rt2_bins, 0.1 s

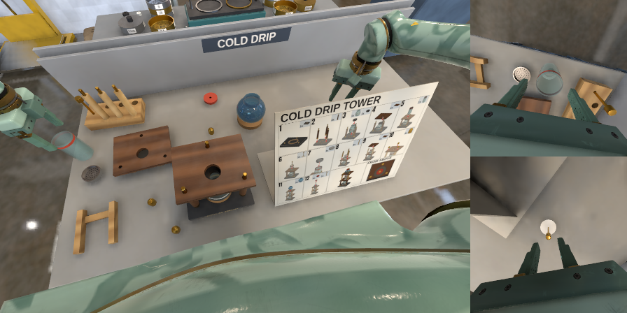R 513 -469 835, 0 0 -100, 59 81 1, 36. L 570 421 856, -1 0 -100, 100 0 -1, 80. Base. Camera 152 -15 1294, 45 -11 -89, -24 -97 0

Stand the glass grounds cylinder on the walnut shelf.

0 128 128 128 128 128 128 172 128 128 123 127 126 128 69 128 128 128
